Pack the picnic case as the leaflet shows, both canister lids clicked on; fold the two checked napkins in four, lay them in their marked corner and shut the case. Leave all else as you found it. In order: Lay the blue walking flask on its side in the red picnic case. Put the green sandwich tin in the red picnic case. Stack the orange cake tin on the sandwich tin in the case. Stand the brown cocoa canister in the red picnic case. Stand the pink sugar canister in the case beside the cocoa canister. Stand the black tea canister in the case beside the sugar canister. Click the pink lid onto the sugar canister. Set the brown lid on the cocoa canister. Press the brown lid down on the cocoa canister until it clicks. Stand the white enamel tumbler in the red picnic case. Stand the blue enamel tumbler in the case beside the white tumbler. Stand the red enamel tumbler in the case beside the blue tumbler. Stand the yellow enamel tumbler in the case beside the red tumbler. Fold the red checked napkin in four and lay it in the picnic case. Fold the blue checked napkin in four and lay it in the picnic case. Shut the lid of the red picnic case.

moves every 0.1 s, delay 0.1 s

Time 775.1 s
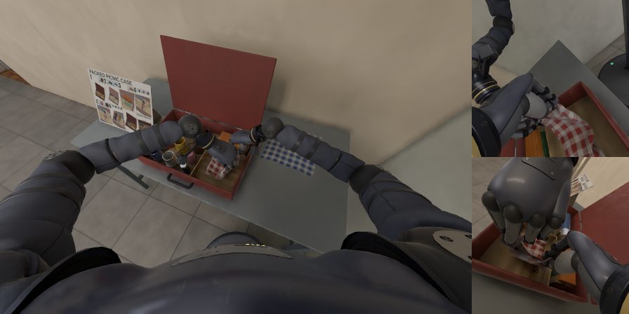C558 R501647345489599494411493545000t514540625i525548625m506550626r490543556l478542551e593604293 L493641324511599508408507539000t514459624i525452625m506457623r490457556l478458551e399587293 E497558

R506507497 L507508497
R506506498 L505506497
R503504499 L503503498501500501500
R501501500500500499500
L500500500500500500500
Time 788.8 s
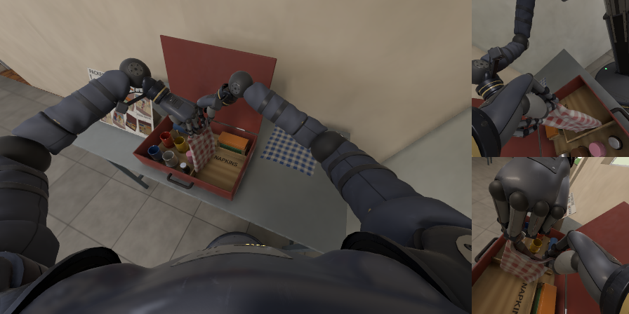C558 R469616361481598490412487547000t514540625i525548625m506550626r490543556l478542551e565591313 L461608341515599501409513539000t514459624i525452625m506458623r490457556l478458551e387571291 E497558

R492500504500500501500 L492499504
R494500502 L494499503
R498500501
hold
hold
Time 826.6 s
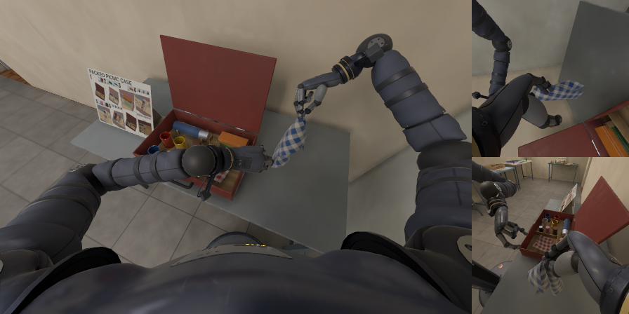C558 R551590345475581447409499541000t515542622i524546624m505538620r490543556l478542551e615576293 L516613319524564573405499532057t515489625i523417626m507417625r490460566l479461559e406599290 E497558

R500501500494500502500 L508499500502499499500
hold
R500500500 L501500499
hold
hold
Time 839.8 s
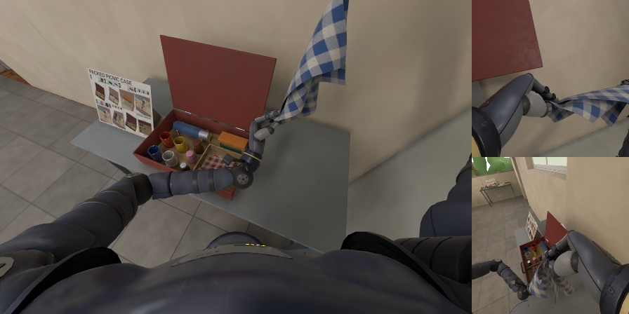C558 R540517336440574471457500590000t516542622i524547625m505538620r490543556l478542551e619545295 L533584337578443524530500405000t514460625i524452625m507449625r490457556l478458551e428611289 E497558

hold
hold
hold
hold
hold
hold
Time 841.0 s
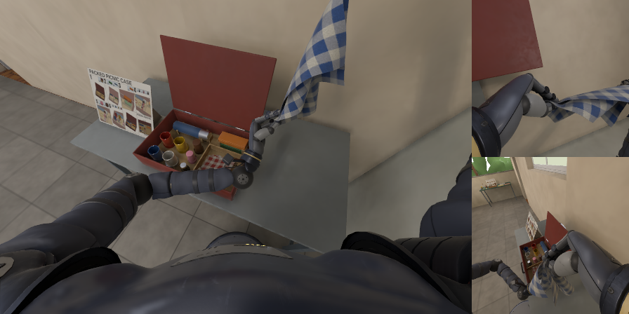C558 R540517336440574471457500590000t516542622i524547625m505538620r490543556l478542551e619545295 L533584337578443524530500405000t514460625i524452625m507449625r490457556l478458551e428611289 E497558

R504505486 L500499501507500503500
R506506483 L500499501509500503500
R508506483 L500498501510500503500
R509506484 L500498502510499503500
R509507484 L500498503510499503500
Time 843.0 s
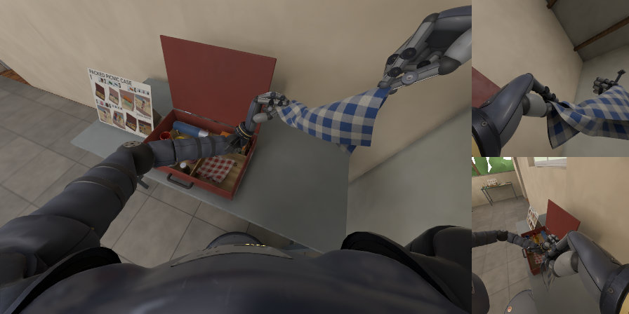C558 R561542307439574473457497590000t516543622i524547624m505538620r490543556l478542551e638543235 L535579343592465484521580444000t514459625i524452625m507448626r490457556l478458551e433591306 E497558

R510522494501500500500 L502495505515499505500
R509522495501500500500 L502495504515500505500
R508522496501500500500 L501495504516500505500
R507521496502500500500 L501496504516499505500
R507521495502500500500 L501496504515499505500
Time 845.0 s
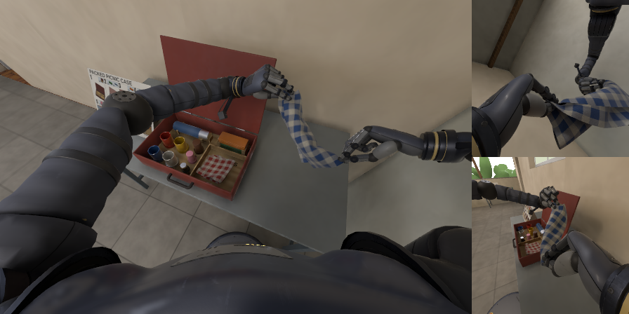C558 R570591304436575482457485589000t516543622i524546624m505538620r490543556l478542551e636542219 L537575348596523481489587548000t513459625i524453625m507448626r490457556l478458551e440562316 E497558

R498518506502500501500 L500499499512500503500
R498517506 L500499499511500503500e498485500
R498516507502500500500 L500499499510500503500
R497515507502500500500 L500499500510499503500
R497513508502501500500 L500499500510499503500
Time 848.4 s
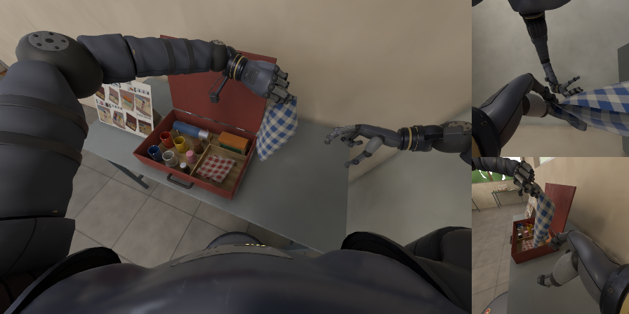C558 R579601318435571474450486585071t515504625i523590625m506589625r490541566l479539559e639550238 L535574343587547511473530591000t513459624i524453625m507447626r490457556l478458551e429536314 E497558

R507493514496496500500 L497499493509500502500e492486495
R506492515497496501500 L497499493508500502500e493486495
R505492515497497501500 L496499494508500503500e492489495
R505492516496497500500 L497499494508500503500e493489495
R504493516496496500500 L497499493507500502500
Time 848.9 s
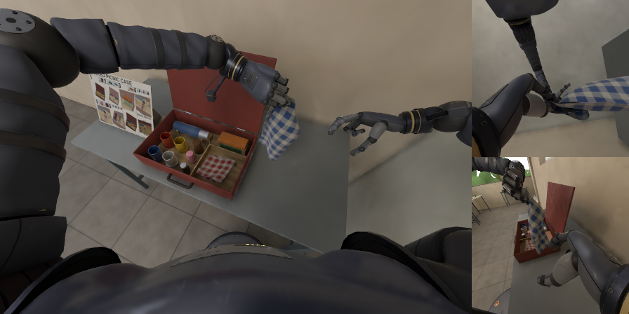C558 R583597326437569465444491582071t515504625i523590625m506589625r490541566l479539559e639552249 L533574340585549519471513595000t513459624i524453625m507447626r490457556l478458551e425529312 E497558

R503492516497496501500 L497499493506499502500
R503492515497496501500 L497499494506499502500
R502493515496496500500 L497500494506500502500
R501493515497496500500 L497500494505500501500
R500493515497497501500 L497500495503500501500
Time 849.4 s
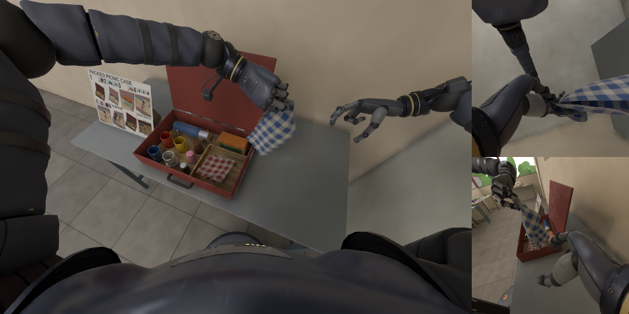C558 R584593334439565455438496578071t515504625i523590625m506589625r490541566l479539559e636554261 L532574336583550525470501595000t513459624i524453625m507447626r490457556l478458551e422525309 E497558

R499494514497497501500 L497499496
R499494514497497500500 L498499496
R498494513498497500500 L498500496
R497495511498498500500 L498500496
R497496509498498500500 L498499496
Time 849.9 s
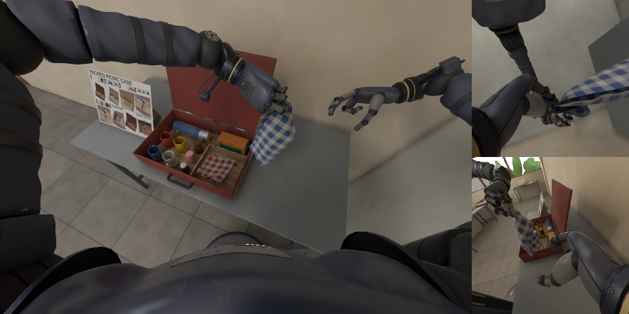C558 R584589341441562449434499575071t515504625i523590625m506589625r490541566l479539559e633556271 L530574334583550526470499595000t513459624i524453625m507447626r490457556l478458551e420524308 E497558

R498497506
R499499502
hold
hold
hold
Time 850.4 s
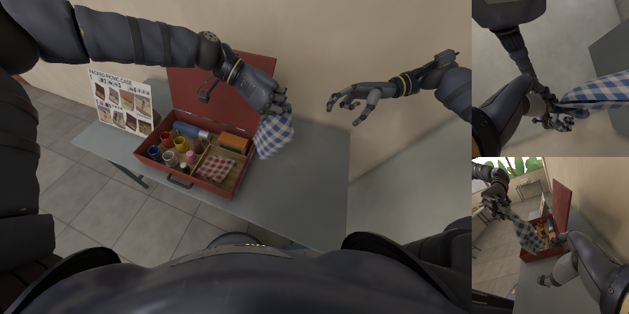C558 R583589343442562447433500574071t515504625i523590625m506589625r490541566l479539559e632556274 L530573334583550526470500595000t513459624i524453625m507447626r490457556l478458551e420523308 E497558

hold
hold
hold
hold
hold
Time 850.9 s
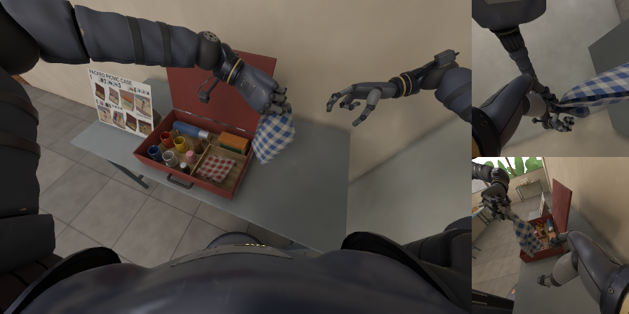C558 R583589343442562447433500574071t515504625i523590625m506589625r490541566l479539559e632556274 L530573334583550526470500595000t513459624i524453625m507447626r490457556l478458551e420523308 E497558

hold
hold
hold
hold
hold
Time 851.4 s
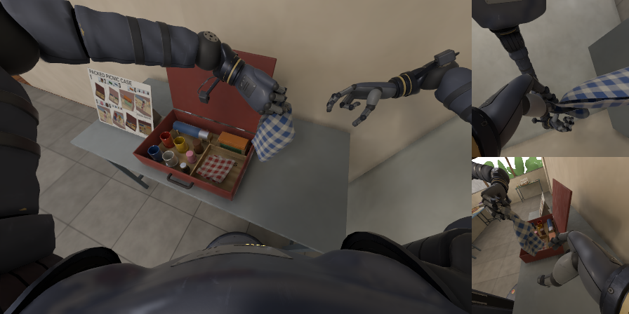C558 R583589343442562447433500574071t515504625i523590625m506589625r490541566l479539559e632556274 L530574334583550526470500595000t513459624i524453625m507447626r490457556l478458551e420523308 E497558

hold
hold
hold
hold
hold
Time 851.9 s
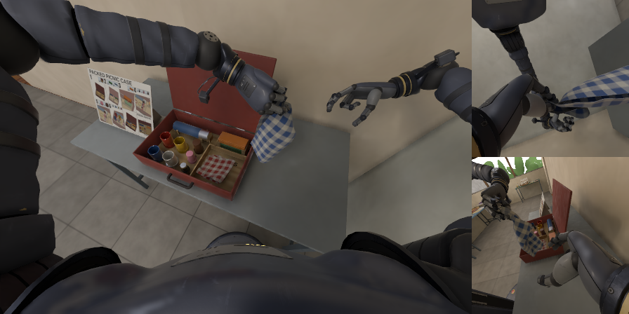C558 R583589343442562447433500574071t515504625i523590625m506589625r490541566l479539559e632556274 L530573334583550526470500595000t513459624i524453625m507447626r490457556l478458551e420523308 E497558

hold
hold
hold
hold
hold
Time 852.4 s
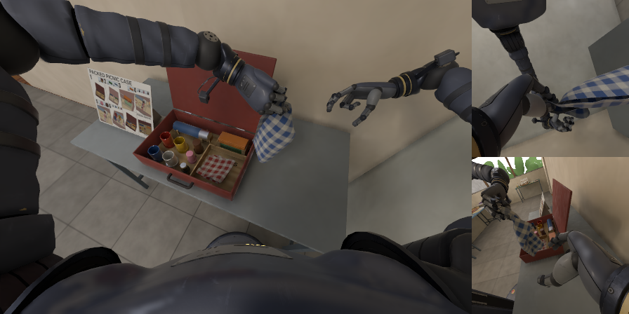C558 R583589343442562447433500574071t515504625i523590625m506589625r490541566l479539559e632556274 L530573334583550526470500595000t513459624i524453625m507447626r490457556l478458551e420523308 E497558

hold
hold
hold
hold
hold
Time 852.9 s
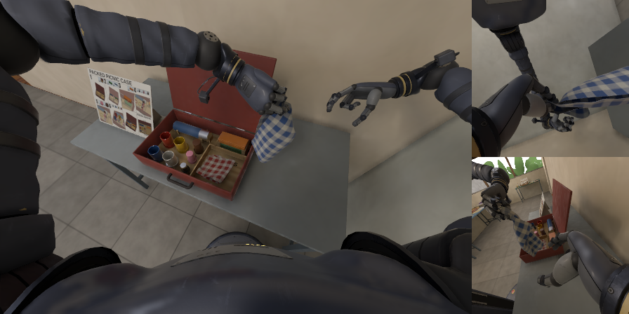C558 R583589343442562447433500574071t515504625i523590625m506589625r490541566l479539559e632556274 L530573334583550526470500595000t513459624i524453625m507447626r490457556l478458551e420523308 E497558

hold
hold
hold
hold
hold
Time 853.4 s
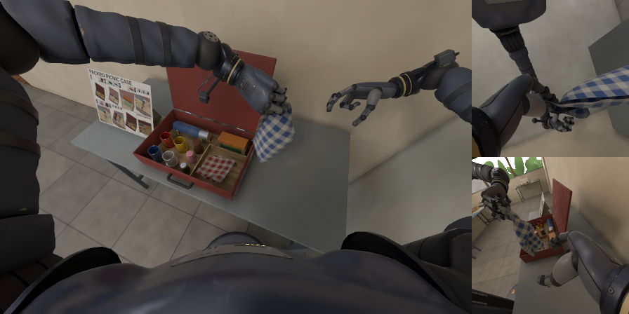C558 R583589343442562447433500574071t515504625i523590625m506589625r490541566l479539559e632556274 L530573334583550526470500595000t513459624i524453625m507447626r490457556l478458551e420523308 E497558

hold
hold
hold
hold
hold
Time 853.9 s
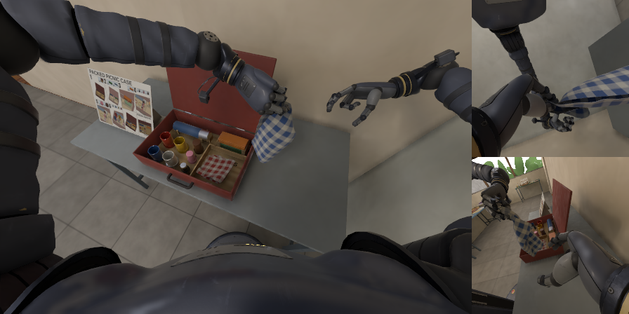C558 R583589343442562447433500574071t515504625i523590625m506589625r490541566l479539559e632556274 L530573334583550526470500595000t513459624i524453625m507447626r490457556l478458551e420523308 E497558

hold
hold
hold
hold
hold
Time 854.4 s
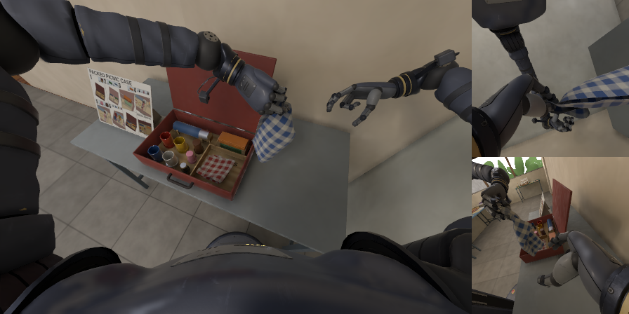C558 R583589343442562447433500574071t515504625i523590625m506589625r490541566l479539559e632556274 L530573334583550526470500595000t513459624i524453625m507447626r490457556l478458551e420523308 E497558

hold
hold
hold
hold
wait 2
R499500499500498501500t500502500i500496500m500497500 L498500498500502501500
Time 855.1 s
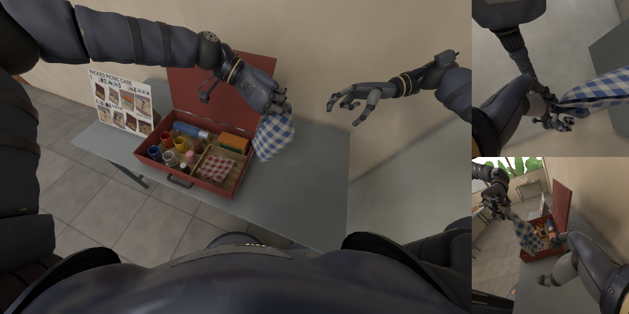C558 R583589343442562447433500574071t515504625i523590625m506589625r490541566l479539559e632556274 L530573334583550526470500595000t513459624i524453625m507447626r490457556l478458551e420523308 E497558

R499501497499497501500t500504500i500494500m500495500 L496500497500504502500
R498502496499496500500i500494500m500495500 L495500497501506502500
R497502495499496500500t500504500m500496500 L496501496501506503500
R496501496499495500500t500504500 L496501495500507503500
R495501496499495501500i500497500m500498500 L495500494500507503500
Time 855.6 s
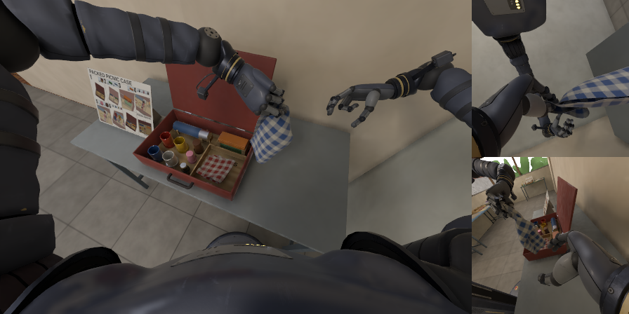C558 R583589341445560443428501570060t515508625i523583625m506584625r490541566l479539559e632556275 L528574332583553519478498598000t513459624i524453624m507447626r490457556l478458551e421522308 E497558

R492502497499495501500t500512499i500493500m500494499r500500498l500500498 L494500495501507504500
R489502497499495500500t500501500i500501500m500501500r500499500l501500500 L494500495501508504500
R486502498499494500500i500503500m500502500l500500501e496498508 L494500494501509504500
R485502498499494501500r500500501l500500501 L494501493501509504500e508495500
R484501499498494501500 L494501494501508504500e508493500
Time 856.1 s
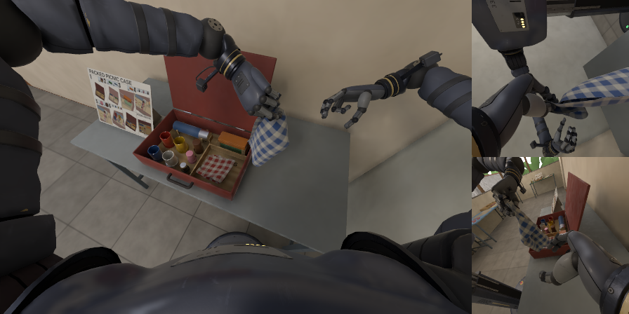C558 R577590340451558435421501561056t515512625i523583625m506583625r490540566l479539560e629556280 L525574328581559507495495600000t512459624i524454624m507447626r490457556l478458551e425520308 E497558

R484502499498493501500 L494500494501509504500
R483503499499493500500 L494500493501509505500
R482502499499493500500 L493500493500509505500
R482502499499493501500 L493501493500510504500
R481503499498494501500 L494501493501510504500
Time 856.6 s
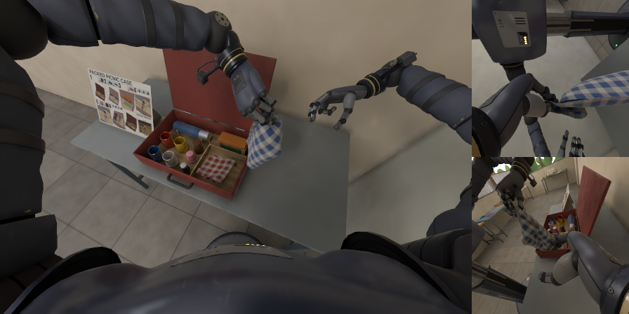C558 R568592339459556428413501550057t515511625i523583625m506583625r490540566l478539560e625558287 L521575324576565494513495599000t512459624i524454624m507447626r490457556l478458551e429518308 E497558

R480503499498494501500 L494500493501510505500
R480502499499493501500 L493500493501510505500
R480502499499493501500 L494501493501509504500
R479502500499493500500 L494501494501509504500
R479502500499493500500 L494500493501509505500
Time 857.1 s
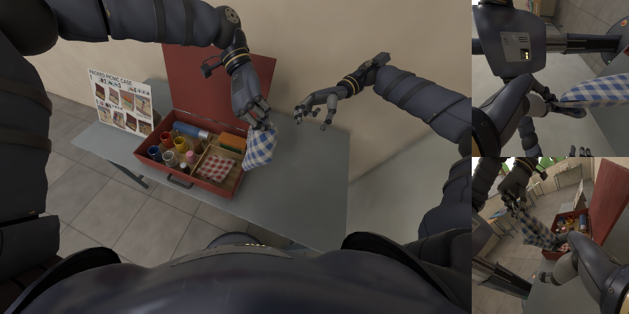C558 R557593338468554422408502539057t515511625i523583625m506583625r490540566l478539560e619560294 L517576320568571482530495595000t512459624i523454624m507447626r490457556l478458551e433517309 E497558

R479502500498493501500 L494500493501509505500
R480503499498493501500 L494501493501509504500
R480503499499493501500 L494501493501509504500
R480502500499494501500 L495500494501509504500e510495498
R480502499499494500500 L495500494500508504500e511495498
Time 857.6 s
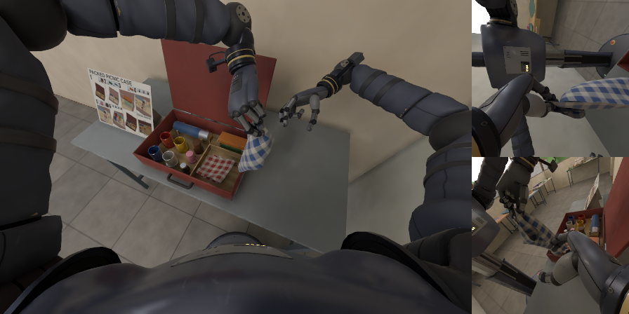C558 R547594338478551417404501526057t515511625i523583625m506583625r490540566l478539560e612562301 L514576316558577473546496589000t512459624i523454624m507447626r490457556l478458551e438515308 E497558

R481502499499494500500 L495501494500508504500
R482502500499494501500e485500512 L495501494501508504500
R482502500498494501500 L496500495501507503500
R482501499499494500500 L496500495500506503500
R483502499499495500500 L496501495500506503500
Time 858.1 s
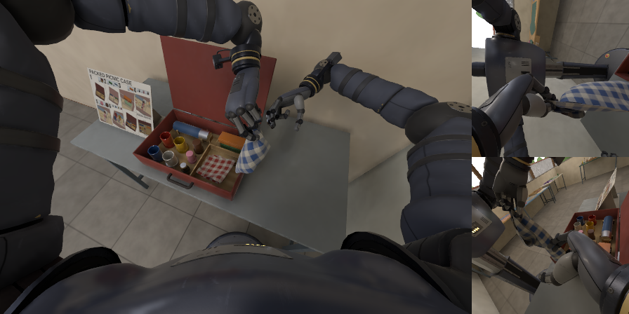C558 R538595337486549414401501516057t515511625i523583625m506583625r490540566l478539560e605563307 L511576313550580467557498582000t512459624i523454624m507447626r490457556l478458551e442514308 E497558

R484502500499495501500 L496501496501505502500
R486502500499495501500 L498501497501503501500
R487502499499496500500 L499500498500502501500
R488501499499496500500
R489501500499497500500 L500500500
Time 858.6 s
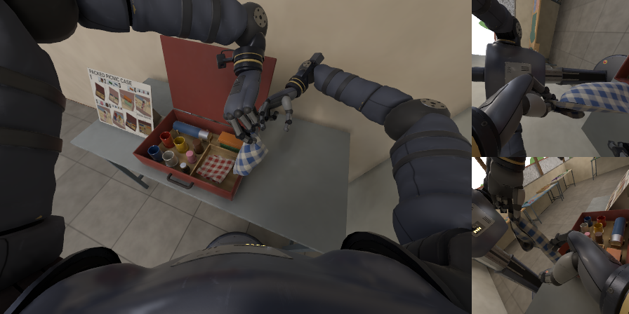C558 R530596337495547412400500506057t515511625i523583625m506583625r490540566l478539560e595565312 L510577311545582464563500578000t512459624i523454624m507447626r490457556l478458551e444513307 E497558

R493500500500498500500
hold
hold
hold
hold
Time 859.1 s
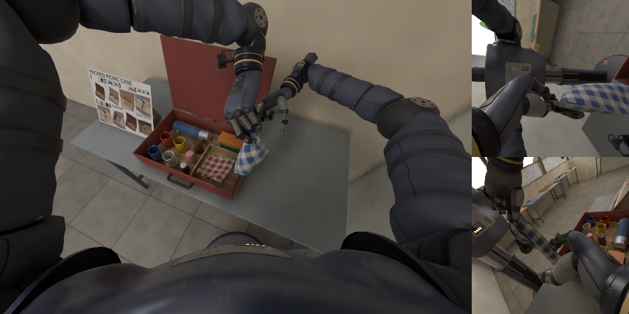C558 R528596337496547412400500505057t515511625i523583625m506583625r490540566l478539560e594565313 L510577311545582464562500578000t512459624i523454624m507447626r490457556l478458551e444513308 E497558

hold
hold
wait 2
R500500499t500501500i500499500m500499500
R501500497500503501500t500510500i500490500m500491500
R501499494499506501500t500513500i500488500m500488500
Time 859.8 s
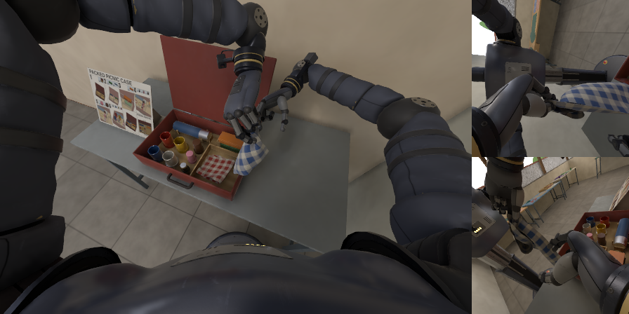C558 R528596337496547412400500505056t515512625i523582625m506582625r490540566l478539560e595565313 L510577311545582464562500578000t512459624i523454624m507447626r490457556l478458551e444513308 E497558

R501498492499508500500t500511500i500488500m500488500e519507487
R501498491499509500500t500502499i500499500m500499500e520510485
R501498490499510501500t501513497i500494499m500494498r500500498l500500498e522511482
R501498489499511501500t500503500i500496500m500496500r499500500l501500500
R502497488498511500500r500500501
